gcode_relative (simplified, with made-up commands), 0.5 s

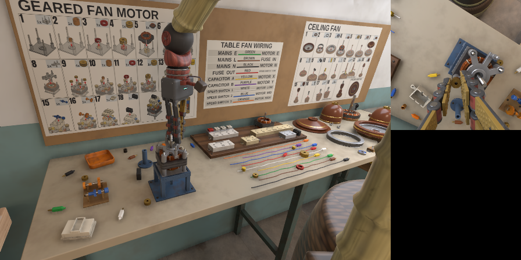R 435 418 170, 0 0 -100, -84 54 0, 18. Camera -174 368 459, 91 -1 -41, 1 -100 4

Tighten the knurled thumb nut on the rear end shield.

G91 G1 X0.4 Y0.2 Z-0.2 A0.0 B0.0 C0.0 S32.7
